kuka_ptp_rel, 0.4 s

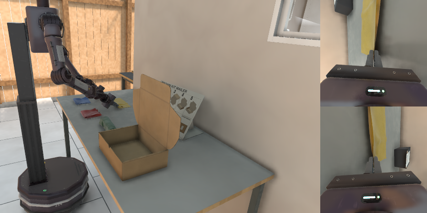R joints 1 23 -46 76 10 -13 -51, 500 -94 824, 75 29 -60, 62 3 78, 2. L joints 21 33 -84 76 29 -23 -22, 491 112 824, 77 -21 -60, -62 -3 -79, 3. Torso joints 919. Base. Camera -35 -1739 1461, 46 82 -34, 88 -47 6

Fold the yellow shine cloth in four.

R: PTP_REL {A1 0.30, A2 -0.15, A3 0.05, A4 -0.53, A5 -0.20, A6 0.22, A7 0.09}
R: GRIP(0.0)
L: PTP_REL {A1 0.04, A2 -0.21, A3 0.05, A4 -0.39, A5 -0.10, A6 0.16, A7 0.08}
L: GRIP(5.9)
